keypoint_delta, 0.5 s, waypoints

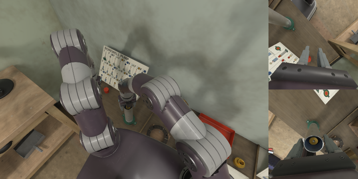R -39 708 349, 0 100 1, 94 0 33, 70. L -247 686 439, 1 99 -16, -100 1 -2, 29. Base. Head 24 56. Camera 934, 0 83 56, 100 0 0

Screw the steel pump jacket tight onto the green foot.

R500500500517499501484499498 L501500500499499499499500500 B500500500
